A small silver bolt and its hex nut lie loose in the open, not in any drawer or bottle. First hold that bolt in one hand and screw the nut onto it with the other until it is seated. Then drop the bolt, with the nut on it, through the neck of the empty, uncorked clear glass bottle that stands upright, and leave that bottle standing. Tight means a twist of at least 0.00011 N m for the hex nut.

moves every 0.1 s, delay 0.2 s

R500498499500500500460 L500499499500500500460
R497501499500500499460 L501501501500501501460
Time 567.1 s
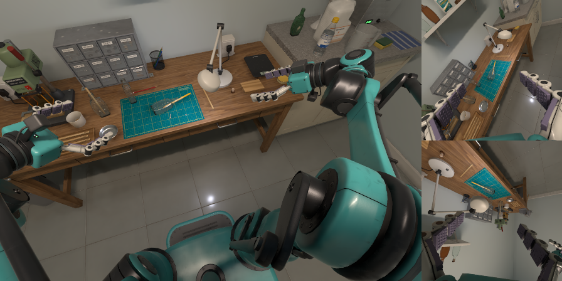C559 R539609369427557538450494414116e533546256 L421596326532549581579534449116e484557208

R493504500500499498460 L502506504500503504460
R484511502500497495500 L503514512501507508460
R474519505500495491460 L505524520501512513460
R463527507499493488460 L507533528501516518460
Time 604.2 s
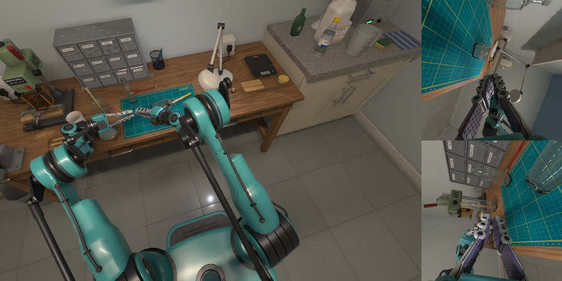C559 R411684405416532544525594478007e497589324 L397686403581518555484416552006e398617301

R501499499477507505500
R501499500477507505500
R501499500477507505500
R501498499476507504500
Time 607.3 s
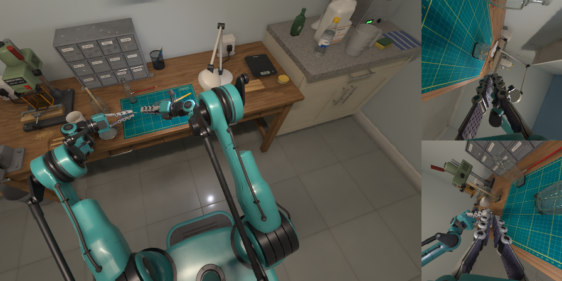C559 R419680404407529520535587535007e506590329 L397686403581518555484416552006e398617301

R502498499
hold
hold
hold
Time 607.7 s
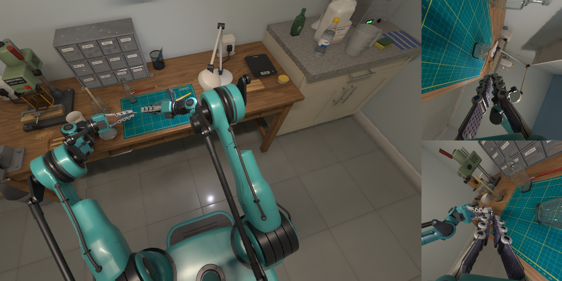C559 R420680404406529518534582546007e507590330 L397686403581518555484416552006e398617301

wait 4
R500498499509497500500
R499499499520494499500
R498499499535490498500
R497500498547487498500
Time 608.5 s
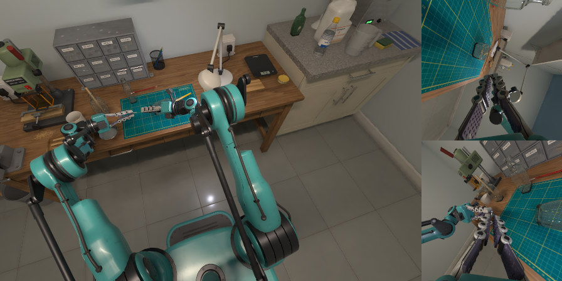C559 R419680404406528517533578554007e506591330 L397686403581518555484416552006e398617301

R497500498554485497500
R497500497556484497500
R497500498557484497500
R497500498557484497500
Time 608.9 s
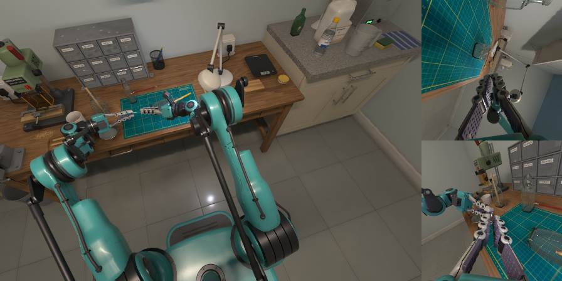C559 R418680403404522516523533592007e506595332 L397686403581518555484416552006e398617301

R496500498557485497500
R496500497554485498500
R494500498544488498500
R493501499531491499500
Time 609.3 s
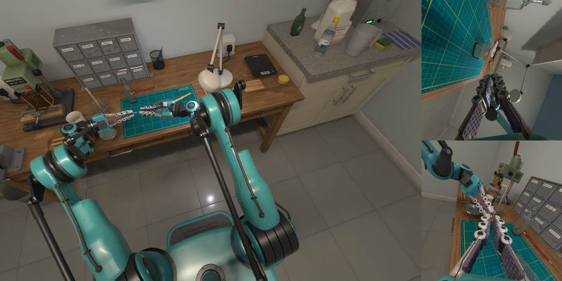C559 R416681403402517511505469595007e505599334 L397686403581518555484416552006e398617301

R492501500518495499500
R493501500
hold
hold
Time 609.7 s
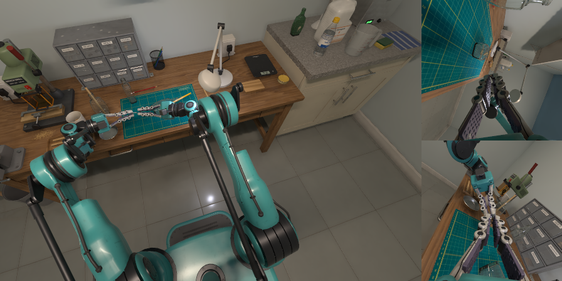C559 R414682403402516508497444583007e504601335 L397686403581518555484416552006e398617301

hold
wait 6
R499499500
R496499500
R494500500
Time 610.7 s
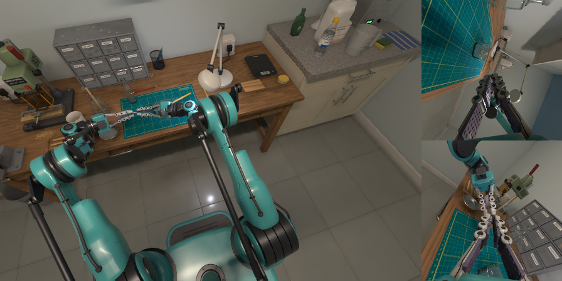C559 R413682403402516508497443582007e504602335 L397686403581518555484416552006e398617301

R494500500
R495500500
R496500501
R497499501
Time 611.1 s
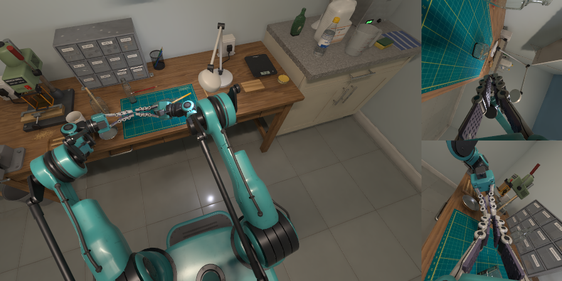C559 R411683403402516507497443582007e503603335 L397686403581518555484416552006e398617301

R497499500499501500500
R499498500493503502500
R499498500485505503500
R500498501480506504500
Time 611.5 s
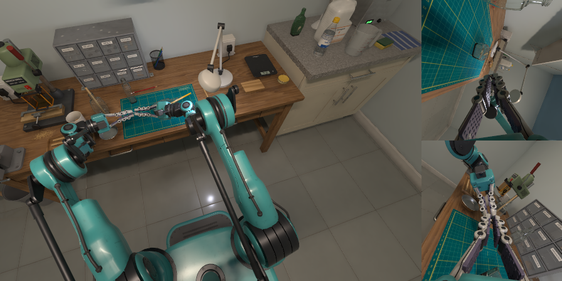C559 R410683403402516508498444583007e502603334 L397686403581518555484416552006e398617301

R500498501477507504500
R501498501477507504500
R501498500476507504500
R500498500476507504500
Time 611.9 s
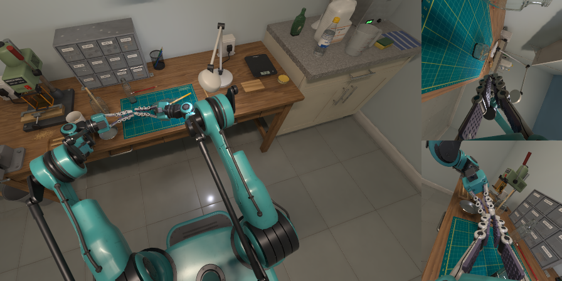C559 R410683404402514512507467594007e501603334 L397686403581518555484416552006e398617301

R500498500476507504500
R500498500477507504500
R500498501477507504500
R500498501477507505500
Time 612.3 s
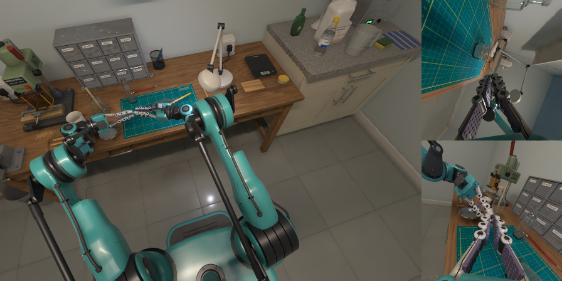C559 R410683404402513517516494599007e501603334 L397686403581518555484416552006e398617301

R500498501477507505500
R500498501476507504500
R501498501476507504500
R501498500476507504500
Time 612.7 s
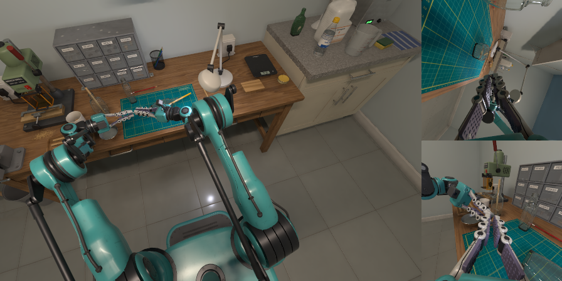C559 R410683405403513521524522595007e500602333 L397686403581518555484416552006e398617301

R501498501477507504500
R501499501477507504500
R501499501477507504500
R501499501477508505500
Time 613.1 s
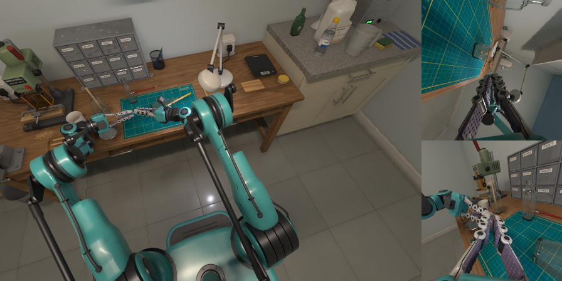C559 R410683405404515525529547583007e500600332 L397686403581518555484416552006e398617301

R501499501477508505500
R501499501476507504500
R501500501476507504500
R501500500477507504500
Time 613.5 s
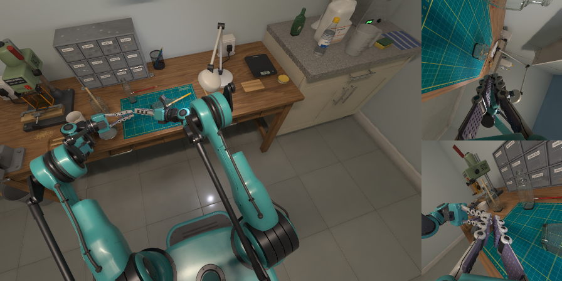C559 R410683405406517529533569564007e499599331 L397686403581518555484416552006e398617301

R501500500477507504500
R501500500477507504500
R501499499477507504500
R501499499477507504500
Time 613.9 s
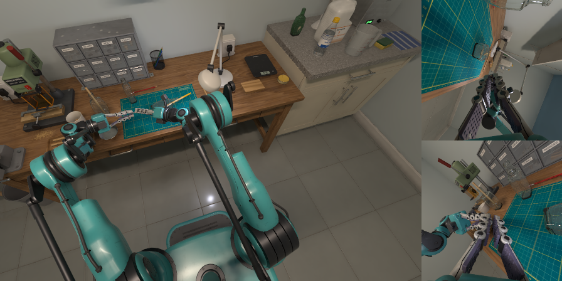C559 R410684406407521531533584543007e499597330 L397686403581518555484416552006e398617301

R500499499477507504500
R500499500477507504500
R501499500477507504500
R501499500477507504500
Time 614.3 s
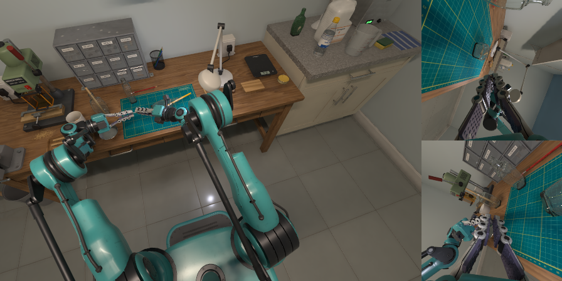C559 R410684406409526533531594512007e499595329 L397686403581518555484416552006e398617301

R501499499477507504500
R501499499477507505500
R501500499477507505500
R501500499477507504500
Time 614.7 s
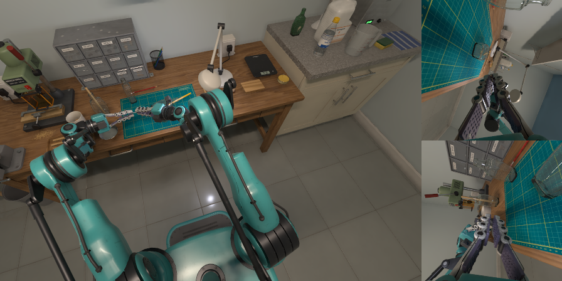C559 R410684406410530533526595484007e499593328 L397686403581518555484416552006e398617301

R501500499477507504500
R501499499477507504500
R500499499477507504500
R500499499477507504500
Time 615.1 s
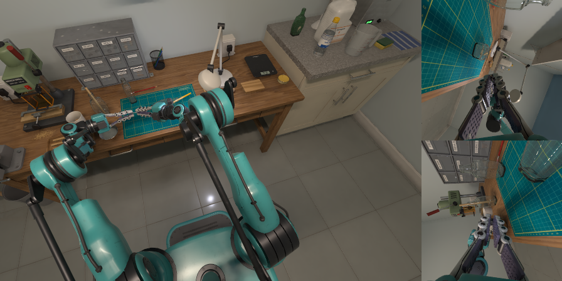C559 R411685406411534531519588457007e499591327 L397686403581518555484416552006e398617301

R501499499478507504500
R501499499484505503500
hold
hold
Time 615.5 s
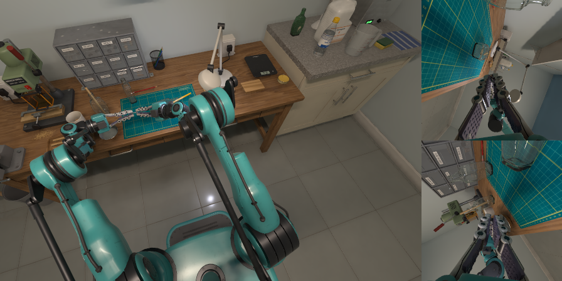C559 R411685405412538529511575435007e500590327 L397686403581518555484416552006e398617301

hold
hold
R502498499
R503497499
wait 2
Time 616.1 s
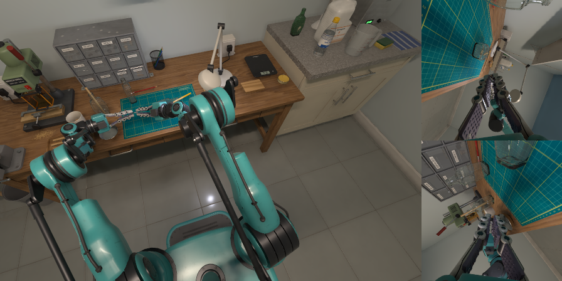C559 R411685405412538529510573433007e500590327 L397686403581518555484416552006e398617301

R502498499
hold
hold
R501498499
R500498500500500500506
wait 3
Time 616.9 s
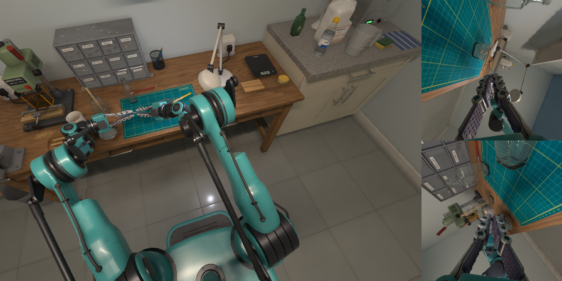C559 R411685405412539529510573433007e500590327 L397686403581518555484416552006e398617301

R501498499500499501500
R500498498500496504500
R500497498499492507500
R500497497498490509500
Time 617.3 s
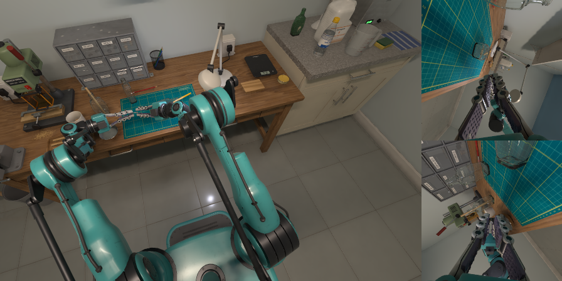C559 R411685405412538528511573433013e500590327 L397686403581518555484416552006e398617301

R500496497502488509500
R500496497519485504500
R501497499540483498500
R501497499555482493500
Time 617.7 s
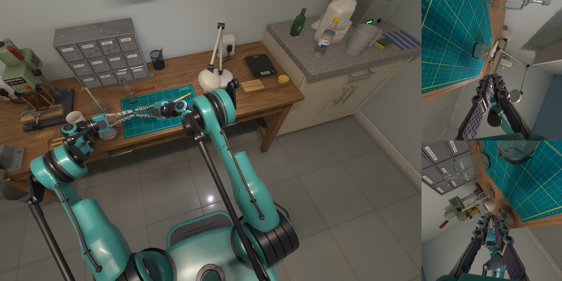C559 R410685404406530518512575435013e501597331 L397686403581518555484416552006e398617301

R501498499561482491500
R501498499563482491500
R501498499564482491500
R501498500564482491500
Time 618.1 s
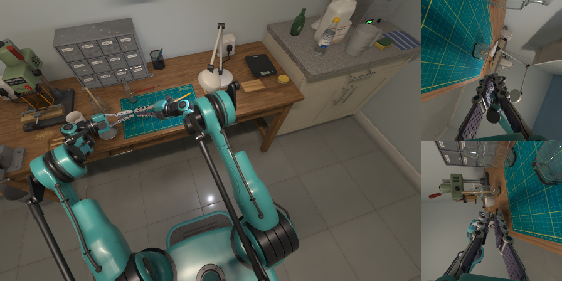C559 R410684404405527515527596493013e502597332 L397686403581518555484416552006e398617301

R501498500564482490500
R501498500564482490500
R501498499564482490500
R501498499564481491500
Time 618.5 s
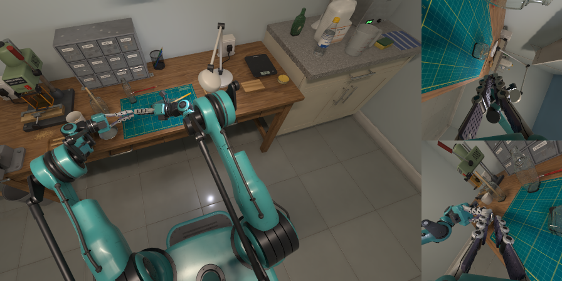C559 R410684404405527515530570565013e502597332 L397686403581518555484416552006e398617301

R501499499564481491500
R501499500564482491500
R501498500564482491500
R501498499564482490500
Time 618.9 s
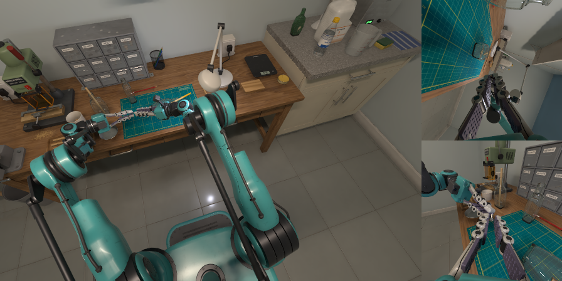C559 R410684404405527515516502599013e502598332 L397686403581518555484416552006e398617301

R501498499561483491500
R501498499543488494500
R501498499523493497500
hold
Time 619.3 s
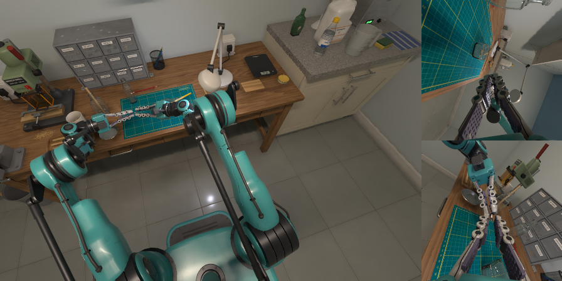C559 R410684404405527515493435576013e501598332 L397686403581518555484416552006e398617301

R501498500503499500487
R501498500501500500500
hold
hold
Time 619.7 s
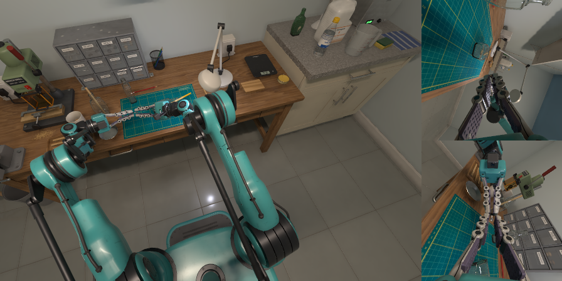C559 R410684404405527515489426567013e501598332 L397686403581518555484416552006e398617301

R501498499496501501500
R501498499479506503500
R501498499459512506500
R501498499444516508500
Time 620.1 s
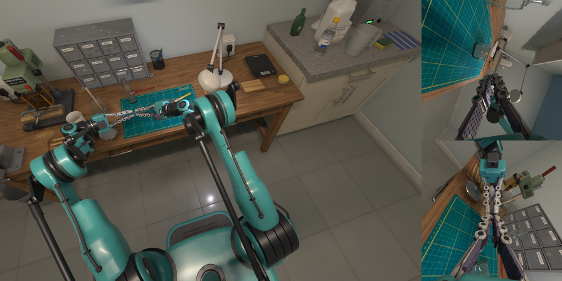C559 R410684404405527515490428569006e501598332 L397686403581518555484416552006e398617301

R501498499437518509500
R501498500435518510500
R501498500435519510500
R501498500435519510500
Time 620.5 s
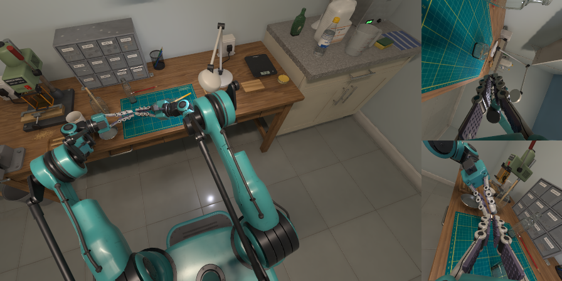C559 R410684404405527515510483598006e501597332 L397686403581518555484416552006e398617301

R501498499435519510500
R501498499435518510500
R501498499435518510500
R501498499435518510500
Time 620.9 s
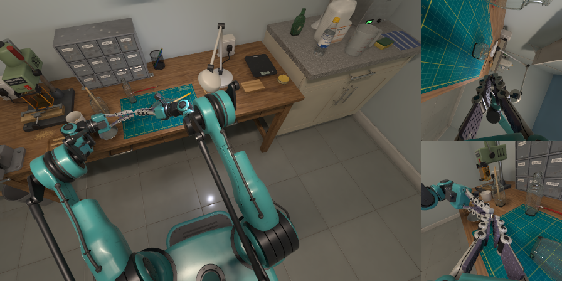C559 R410684404405527515529556578006e501597331 L397686403581518555484416552006e398617301

R501498499435519510500
R501498499435519510500
R501498499435518510500
R501498500435518510500
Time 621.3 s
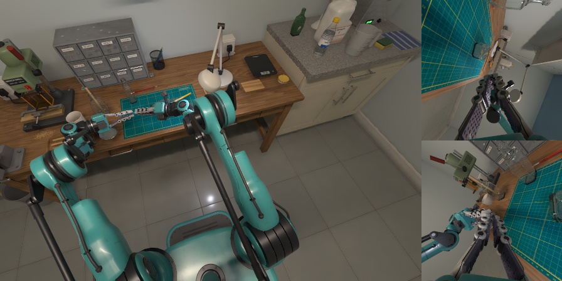C559 R410684404405527515529595510006e501597331 L397686403581518555484416552006e398617301

R501498500435518510500
R501498500435519510500
R501498499435519510500
R501498499435519510500
